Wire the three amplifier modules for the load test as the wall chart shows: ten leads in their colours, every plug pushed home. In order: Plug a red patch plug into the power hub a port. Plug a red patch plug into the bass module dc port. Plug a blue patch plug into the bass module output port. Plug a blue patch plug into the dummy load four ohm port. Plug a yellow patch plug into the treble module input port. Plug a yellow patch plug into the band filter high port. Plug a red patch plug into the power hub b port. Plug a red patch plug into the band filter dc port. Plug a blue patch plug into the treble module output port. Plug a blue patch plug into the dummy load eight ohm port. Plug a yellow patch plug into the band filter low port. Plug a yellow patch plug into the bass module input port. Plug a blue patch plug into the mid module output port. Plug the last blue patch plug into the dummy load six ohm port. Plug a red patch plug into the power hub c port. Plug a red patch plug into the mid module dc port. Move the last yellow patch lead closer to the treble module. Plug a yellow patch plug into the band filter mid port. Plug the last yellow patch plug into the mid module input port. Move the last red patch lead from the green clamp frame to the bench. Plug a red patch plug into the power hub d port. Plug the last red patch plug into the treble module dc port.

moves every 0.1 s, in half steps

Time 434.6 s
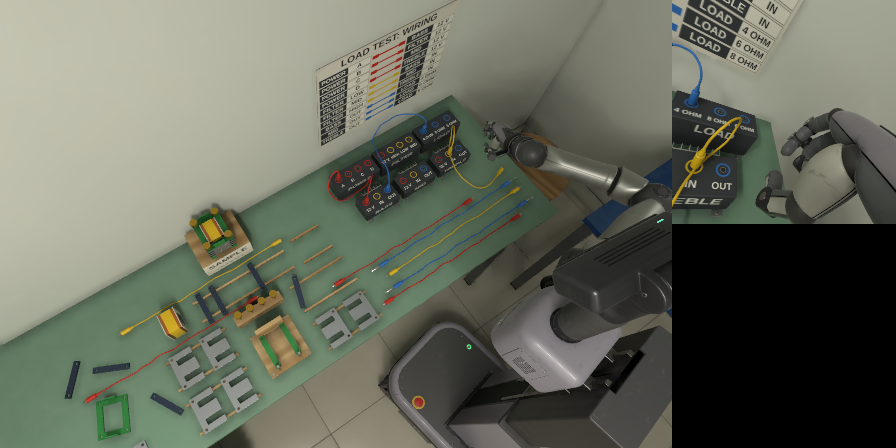C567 R611794442473594521496478597010t514523590i515556591m506536562r491534555e688750371

R534528482513474458500
R532530482513474458500
R532530482513474456500
R530532482511474456500
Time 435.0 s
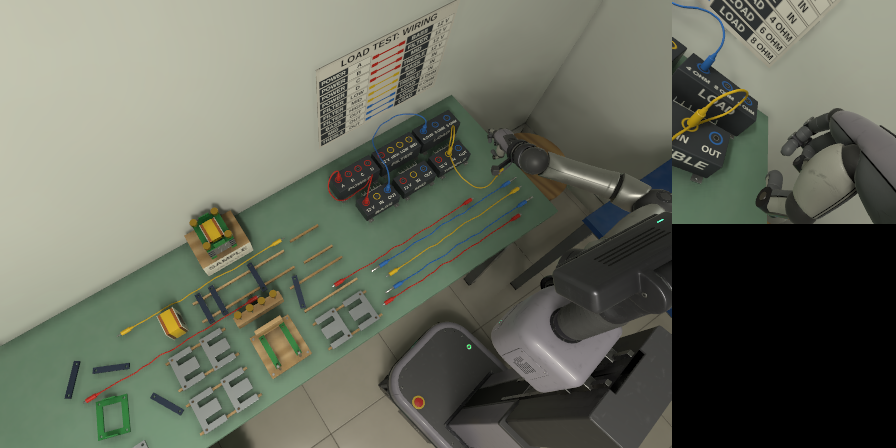C567 R617799440492596526477473594010t514523590i515556591m506536562r491534555e690751368

R528532482511474456500
R528534482511474458500
R526536484513474458500
R526538484513474458500
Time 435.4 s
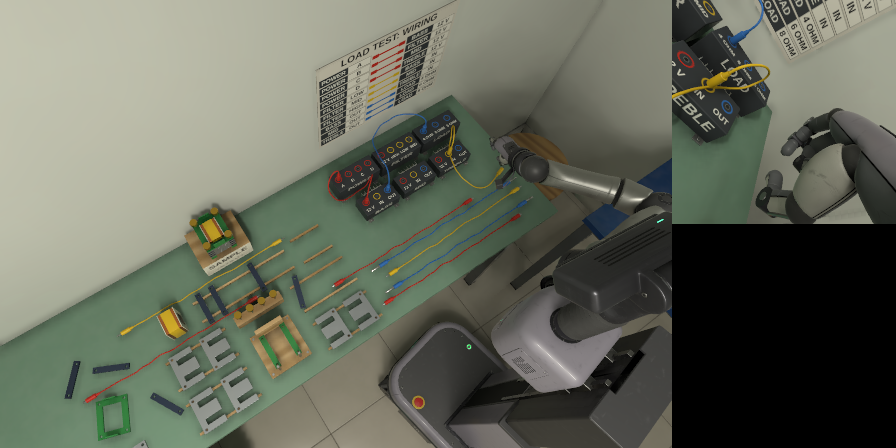C567 R621804438508595531460474588010t514523590i515556591m506536562r491534555e691752366

R522540484513474458500
R520542486511474458500
R518544486511474456500
R518544488511474456500
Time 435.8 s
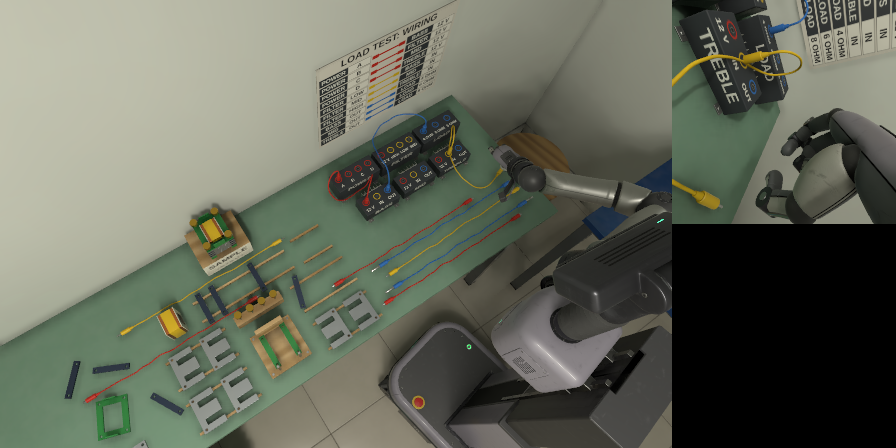C567 R626811436526587541441480578010t514523590i515556591m506536562r491534555e692751366

R516546488513474456500
R516548488513474458500
R512548488511474460500
R512546490511476462500
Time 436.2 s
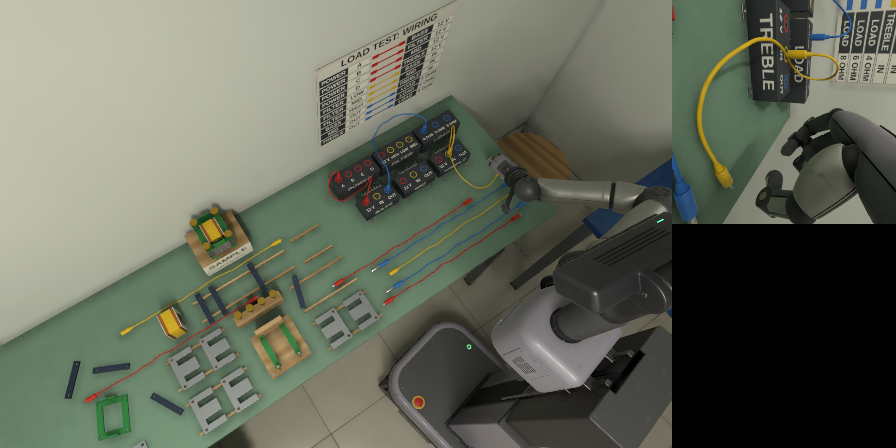C567 R629818435538577552427490568010t514523590i515556591m506536562r491534555e690750369

R508540492510478466500
R504528494
R502514496504492488500
hold
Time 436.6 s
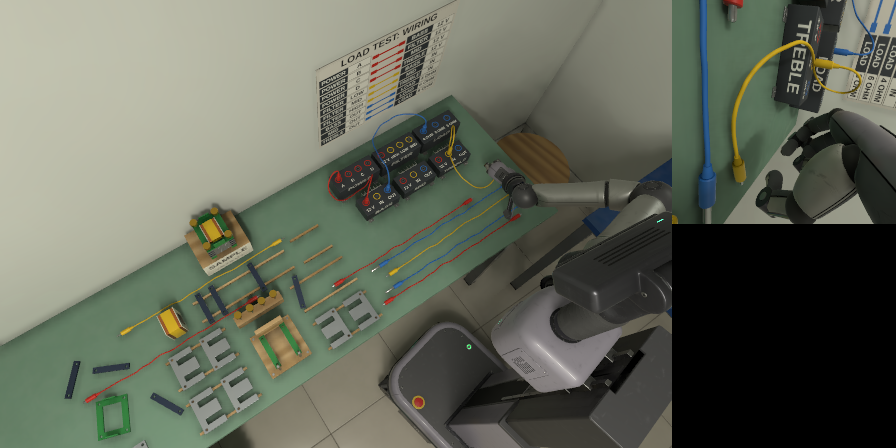C567 R630822434542570558422497562010t514523590i515556591m506536562r491534555e687748372

hold
hold
hold
R490482502500492500500t500497500i500502500
R484464504500486500500
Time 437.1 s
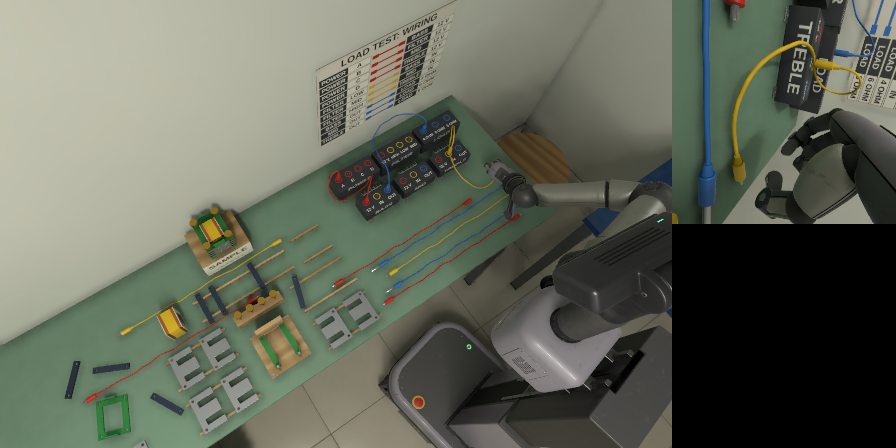C567 R630822434542570559420497560012t514522590i515557591m506536562r491534555e687748372

R488438498500486500500t500498501
R496418490
R504394484
R510376480
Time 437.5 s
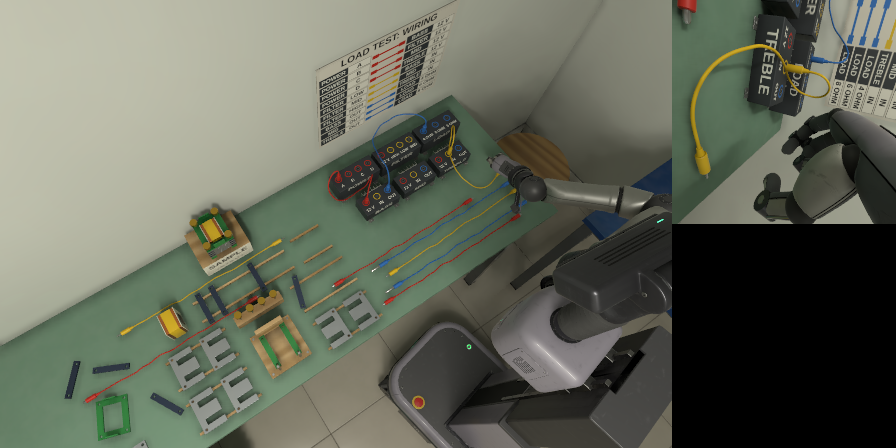C567 R629809433539570560417497556014t514521591i515558591m506536562r491534555e693750364

R514364478
R514362476
R514370476e521486458
R510388480e516478472
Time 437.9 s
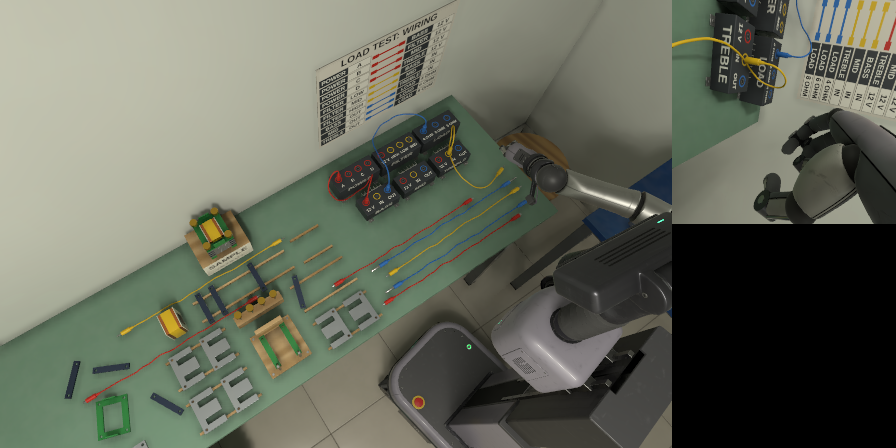C567 R631791430538570560417497556014t514521591i515558591m506536562r491534555e698750355

R506424486e508476486
R502458492
hold
hold
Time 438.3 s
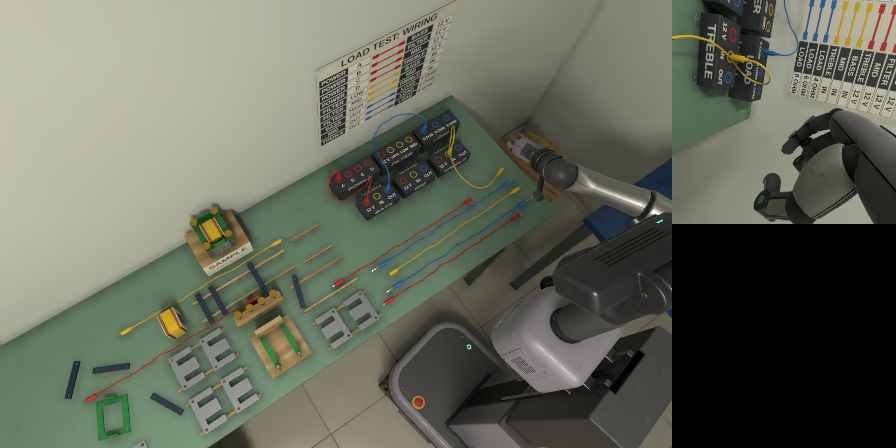C567 R632781428539570560417497556014t514521591i515558591m506536562r491534555e700748353

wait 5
R496498500
hold
hold
hold
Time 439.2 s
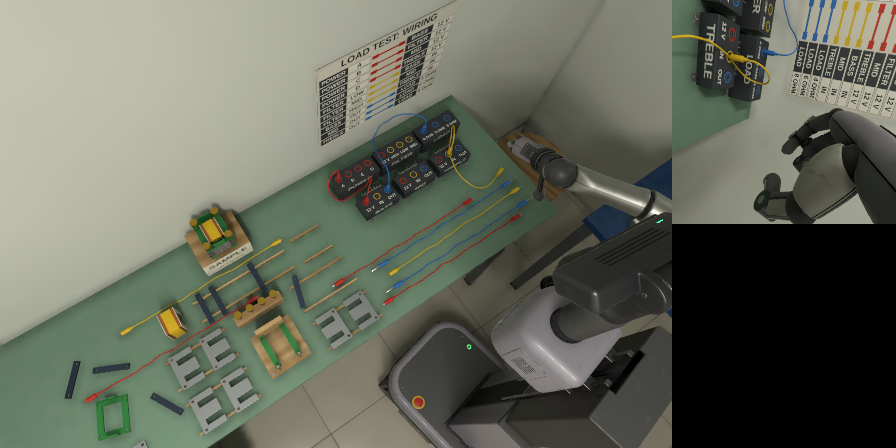C567 R632781429539570560417497556014t514521591i515558591m506536562r491534555e700747353

hold
R496500500
R486502502502498502500
R470504506502496508500
R446506511504492514500
R420508515506488522500e479510542
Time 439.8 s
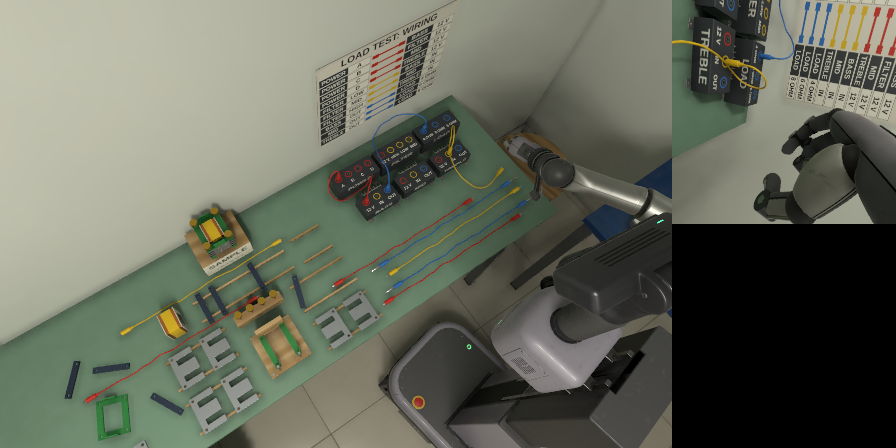C567 R628782429535570562417494555014t514521591i515558591m506536562r491534555e699747356

R394510515508484528500e467516556
R372510514510478532500e459512567
R352508508510472534500e449500577
R340506500510464534500e439486581
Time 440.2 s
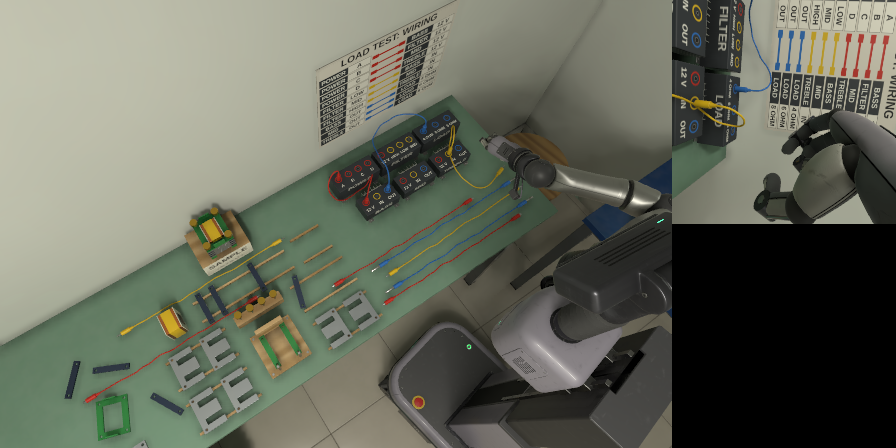C567 R610783432518571568414478546014t514521591i515558591m506536562r491534555e692749366

R336502492510458532500e431470581
R342502482510454528500e427458579
R356506476508450520500
R378510474508448510500
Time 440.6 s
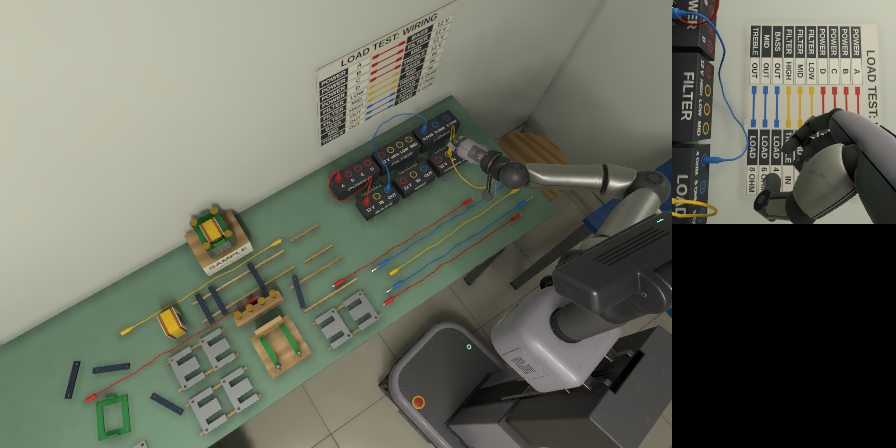C567 R585784430491568572411462524014t514521591i515558591m506536562r491534556e681744378

R406514477506448500500
R440518487506454488500e430386535
R476516502504460480500e428362523
R514512522506470470500e430340509
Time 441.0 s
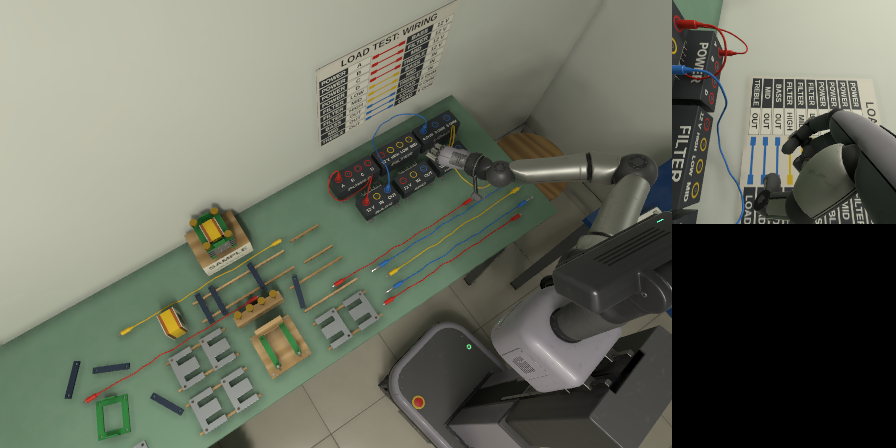C567 R571786427474567570408462502014t514521591i515558591m506536562r491534555e671736385

R559504549507480460500e444340487
R591496565505492456500e462362471
R599488565503502460500e474394466
R595482559504506466500e480416466
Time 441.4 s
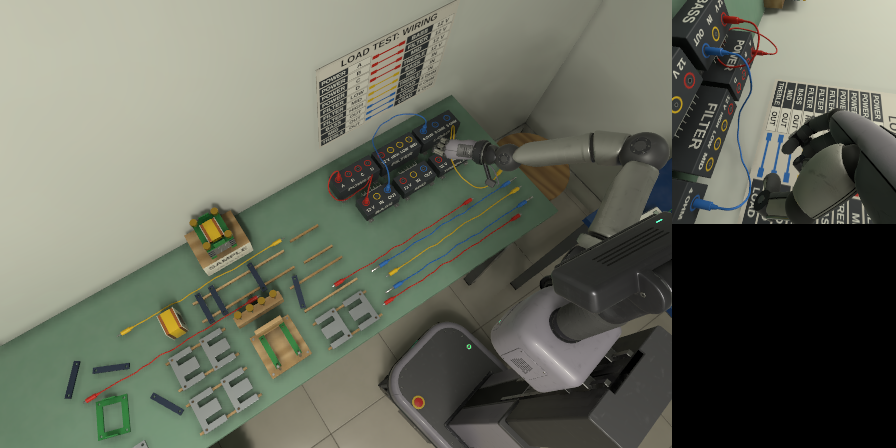C567 R578787433478569569403480489014t514521591i515558591m506536562r491534555e664714382

R583480549504510472500
R567480539504508478500
R546484525502508484500
hold
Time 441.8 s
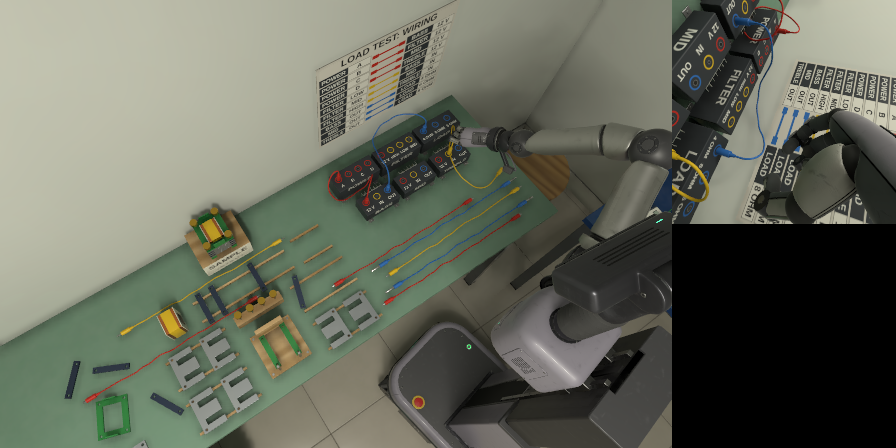C567 R592784441492570571400495493014t514521591i515558591m506536562r491534555e663705378

R512494504
hold
R500498498
hold
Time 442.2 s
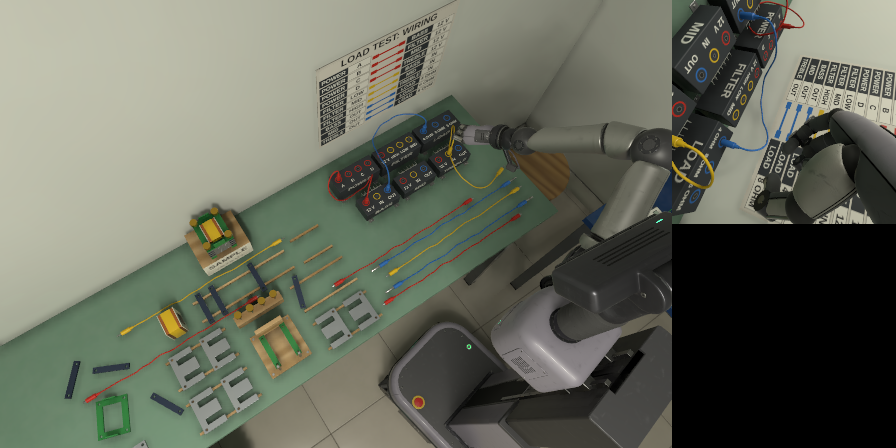C567 R593784442494570571400497494014t514521591i515558591m506536562r491534556e662704377

hold
R498516498
R498534498
R498554498502498500500
R500566498
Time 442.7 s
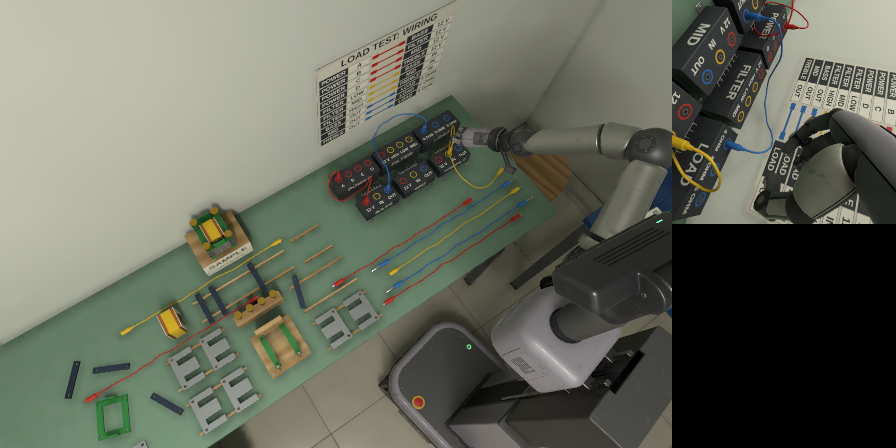C567 R593788442494570572400497494014t514521591i515558591m506536562r491534555e662706379

R500566496
R500562496
R500552498
R500542498
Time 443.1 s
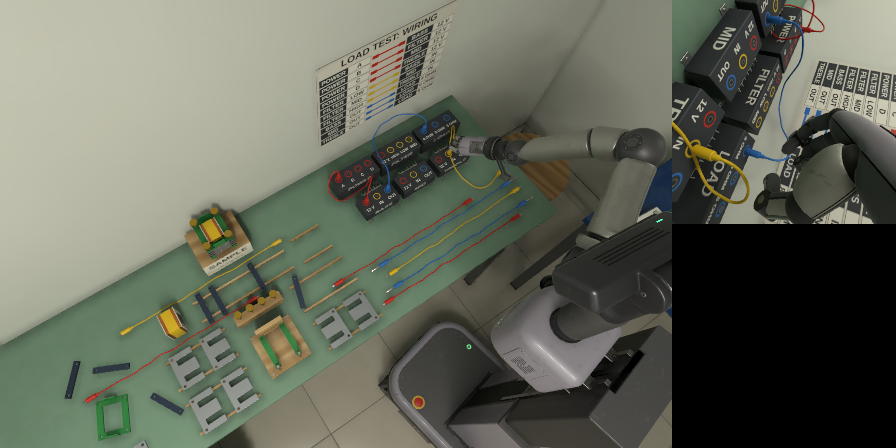C567 R593798442494569572400497494014t514521591i515558591m506536562r491534556e660712383

R500526498
hold
hold
R498500498
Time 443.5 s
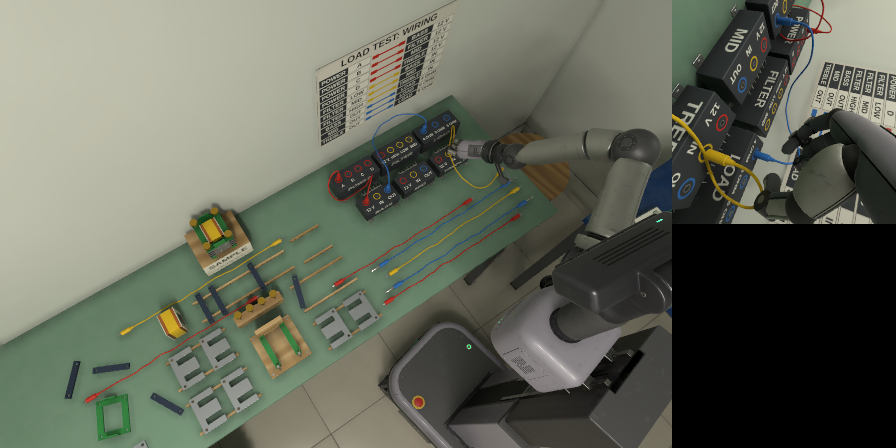C567 R593801442494569572400497494014t514521591i515558591m506536562r491534555e660715385

hold
hold
R500480492
R500468488
R500490494
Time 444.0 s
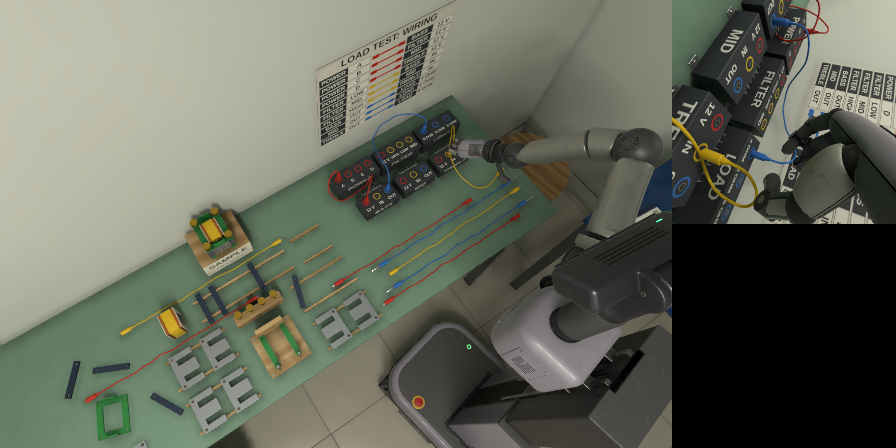C567 R593799441493569572400497494014t514521591i515558591m506536562r491534556e660713384

R498530506
R496574520
R496596528
R498594528
